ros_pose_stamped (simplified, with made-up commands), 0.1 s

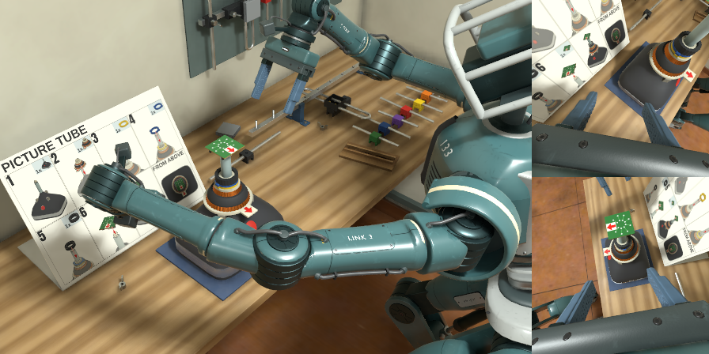R 487 47 1092, 14 53 -83, 96 -26 0, 80. L 608 346 973, 15 -59 -79, -97 -24 0, 70. Base. Camera -1 1006 1759, 36 -69 -63, -89 -46 -1
right_pose: {position: {x: 0.4874, y: 0.0474, z: 1.0925}, orientation: {x: -0.761, y: -0.581, z: -0.229, w: 0.176}}
right_gripper: {position: 0.0796}
left_pose: {position: {x: 0.6079, y: 0.3457, z: 0.9729}, orientation: {x: 0.747, y: -0.583, z: 0.254, w: 0.196}}
left_gripper: {position: 0.0697}
base: {forward: 0.0000, left: 0.0000, turn_left: 0.000}

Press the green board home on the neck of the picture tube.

right_pose: {position: {x: 0.4864, y: 0.0449, z: 1.0916}, orientation: {x: -0.761, y: -0.582, z: -0.226, w: 0.177}}
left_pose: {position: {x: 0.6078, y: 0.3456, z: 0.9730}, orientation: {x: 0.747, y: -0.583, z: 0.254, w: 0.195}}
base: {forward: -0.0001, left: -0.0002, turn_left: 0.000}
